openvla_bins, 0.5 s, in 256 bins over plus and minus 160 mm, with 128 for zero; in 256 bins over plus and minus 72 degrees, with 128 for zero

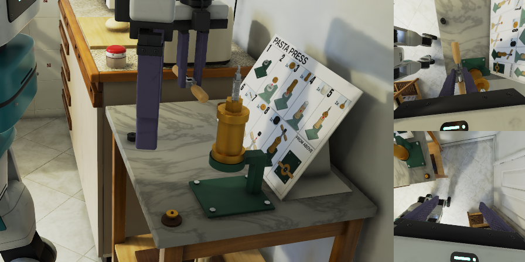R -61 -22 661, -8 89 45, 3 46 -89, 128. L -16 -108 1087, -8 89 46, 93 -10 35, 23. Base. Camera 658, 8 -89 -45

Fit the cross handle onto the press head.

128 128 128 128 128 128 255 186 83 74 127 131 130 31 128 128 128
